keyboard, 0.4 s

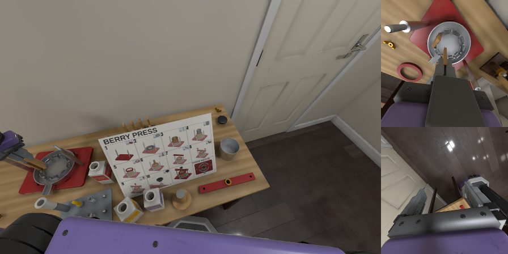R 706 368 260, 0 100 0, -15 0 -99, 94. L -638 554 251, 1 100 1, 74 -1 67, 8. Base. Head 6 54. Camera 722, 0 81 58, 100 0 0

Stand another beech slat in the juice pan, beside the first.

L> a11 f20 s8 q1 x8
